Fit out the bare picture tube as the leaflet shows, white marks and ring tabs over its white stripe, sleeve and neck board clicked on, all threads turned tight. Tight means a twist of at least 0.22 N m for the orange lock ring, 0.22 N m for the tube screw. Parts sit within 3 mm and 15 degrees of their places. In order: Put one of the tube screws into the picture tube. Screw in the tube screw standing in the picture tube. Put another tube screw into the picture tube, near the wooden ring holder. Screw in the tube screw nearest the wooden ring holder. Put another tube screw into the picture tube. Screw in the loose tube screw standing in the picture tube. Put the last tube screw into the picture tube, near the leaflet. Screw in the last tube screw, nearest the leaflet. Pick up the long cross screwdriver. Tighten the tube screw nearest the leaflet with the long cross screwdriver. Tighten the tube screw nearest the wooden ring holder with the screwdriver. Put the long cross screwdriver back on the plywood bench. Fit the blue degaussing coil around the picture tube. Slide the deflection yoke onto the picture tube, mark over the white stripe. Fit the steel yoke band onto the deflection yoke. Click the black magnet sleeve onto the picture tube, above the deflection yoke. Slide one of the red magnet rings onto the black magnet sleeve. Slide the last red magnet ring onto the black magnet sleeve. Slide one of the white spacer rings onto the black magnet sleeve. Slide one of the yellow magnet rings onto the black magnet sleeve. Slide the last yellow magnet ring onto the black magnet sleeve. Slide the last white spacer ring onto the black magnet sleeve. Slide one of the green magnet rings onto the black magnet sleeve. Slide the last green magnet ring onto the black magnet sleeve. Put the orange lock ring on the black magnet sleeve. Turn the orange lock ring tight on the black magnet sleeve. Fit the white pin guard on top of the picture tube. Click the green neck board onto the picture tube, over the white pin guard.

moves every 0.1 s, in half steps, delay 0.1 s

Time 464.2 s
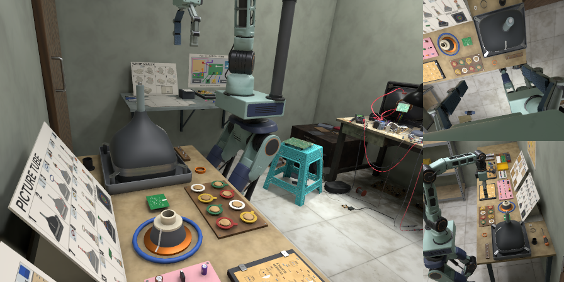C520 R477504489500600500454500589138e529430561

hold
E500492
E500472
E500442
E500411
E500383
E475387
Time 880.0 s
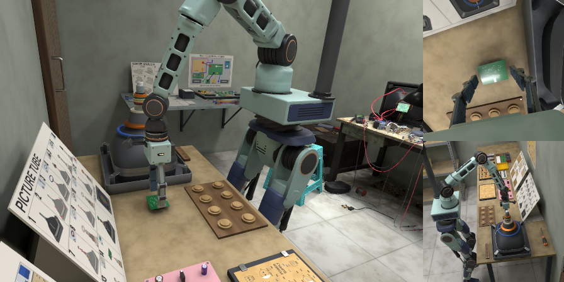C520 R464614432500600500459500591088e503465440

R500514500
hold
hold
R500500500500500500476
hold
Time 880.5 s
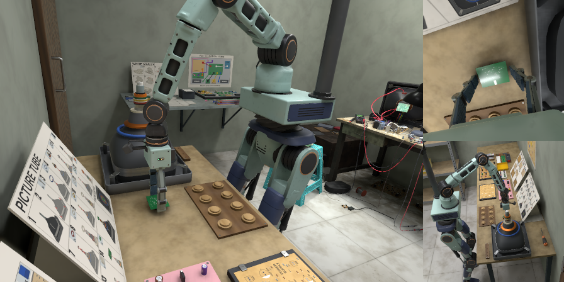C520 R464617432500600500459500591088e501467440

hold
hold
hold
hold
hold
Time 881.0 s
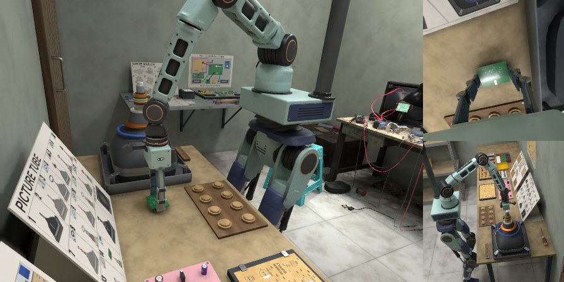C520 R464617432500600500459500591074e501467440

hold
R500474500
R499446502
R498418504
R495404509
R493394514
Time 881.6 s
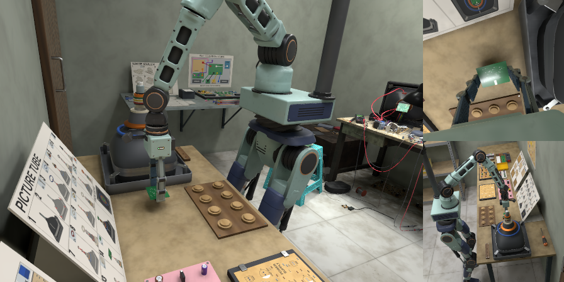C520 R464606433499600500459500591074e505459442

R492392521e548432524
R489394526e546438528
R487396529e541440534
R483400538e534446540
R480400544e531450545
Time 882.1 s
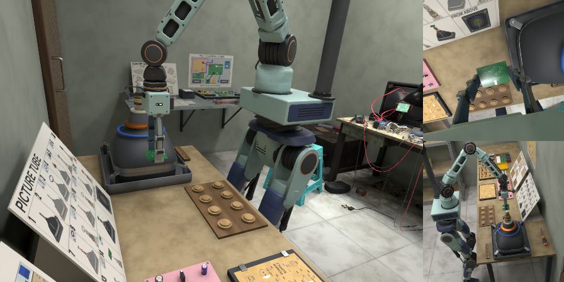C520 R462577439499600499459500591074e517440450

R479404550e528456546
R477408554
R473412558
R470416563
R467420569
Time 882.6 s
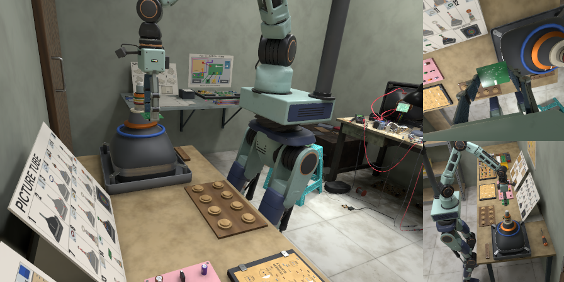C520 R456550452500600499459500591074e525427464

R466424575
R467432578500498500500
R464438580
R461446586
R461458590e478504516
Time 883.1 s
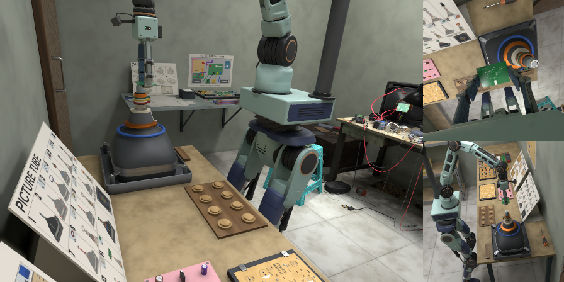C520 R446530473500600499458501591074e526422476

R462478588
R464500580
R474520556
R486530527
R496520507
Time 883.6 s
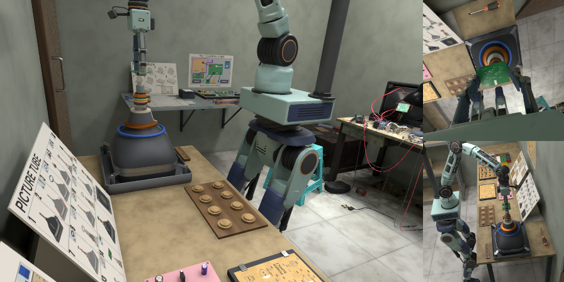C520 R437526495500600499458501591074e517425480

hold
R500500500
hold
R501502498
R500506500
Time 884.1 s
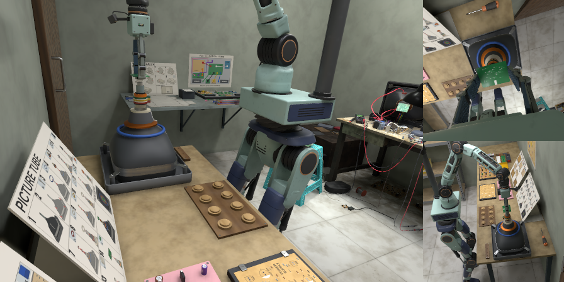C520 R436529496500600500458500591074e516425479

R500512500500502500500
R500516500
R500514500
hold
hold
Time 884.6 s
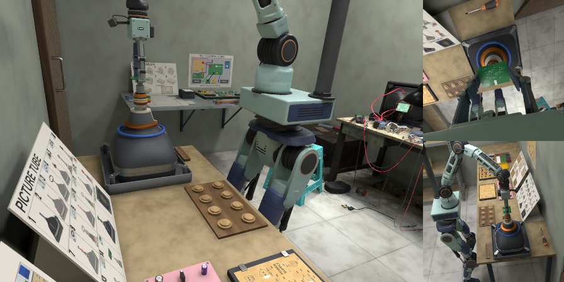C520 R436532496500600500459500591074e515426479

hold
hold
R500508500
R500514500
R500514500
R500512500
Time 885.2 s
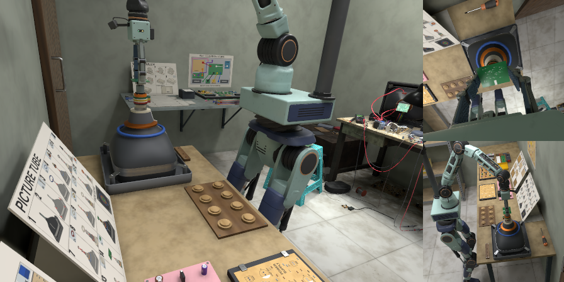C520 R436533496500600500459500591074e514427479

R500516500
R500520500
hold
hold
R500508500
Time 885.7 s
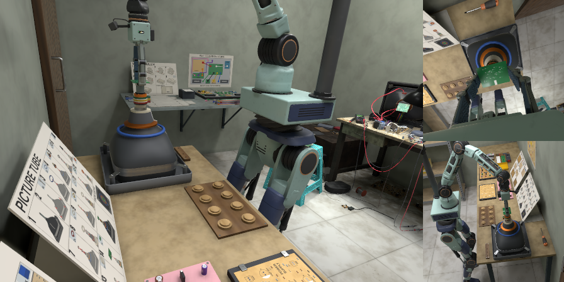C520 R436534496500600500459500591074e514427479

R500500500
R500498500
R500496500
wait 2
R500498500
R500500500500500500514
hold
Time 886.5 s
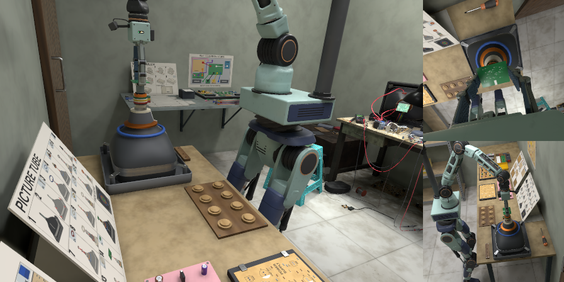C520 R436534496500600500459500591074e514427479

hold
R500502500
hold
hold
hold
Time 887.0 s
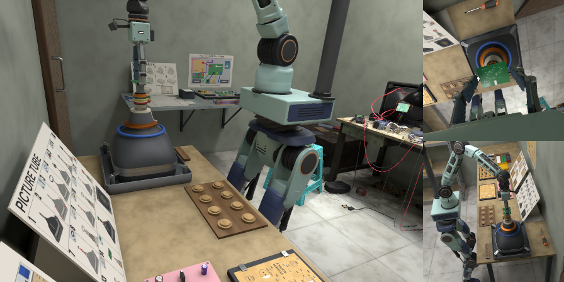C520 R436534496500600500459500591089e514427479

hold
R500482500
R499460497
R501442485
R502434470
R501436462
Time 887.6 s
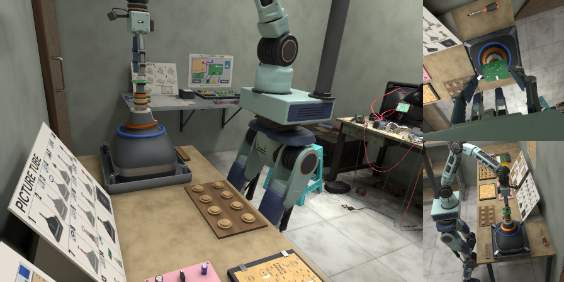C520 R436524494499600500459500591088e517425480

R501446462
R501464471
R500478482
R500488491
hold
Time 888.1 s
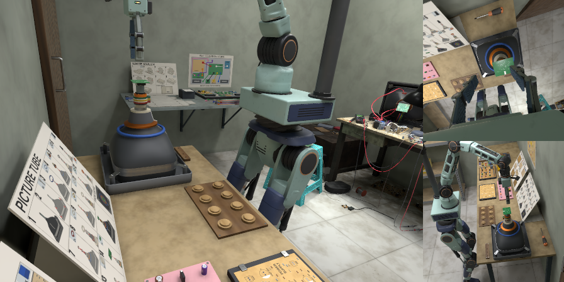C520 R437513486499600500459500591088e522422480

hold
hold
hold
hold
hold
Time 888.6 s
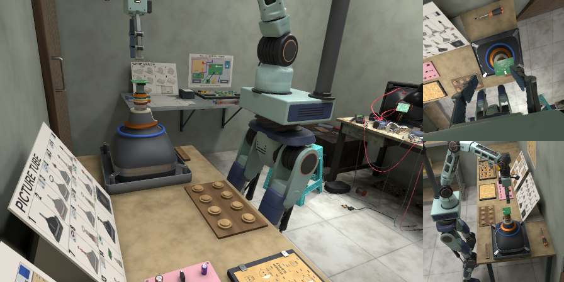C520 R437513486500600500459500591089e522422480

hold
hold
hold
hold
hold
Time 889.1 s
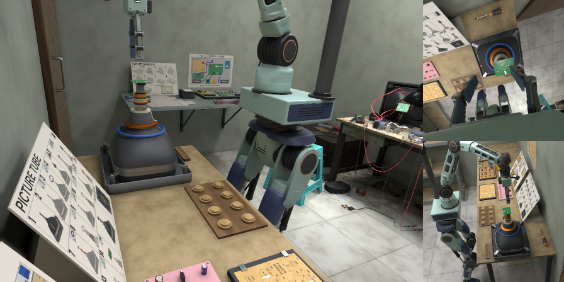C520 R437513486500600500459500591089e522422480

done
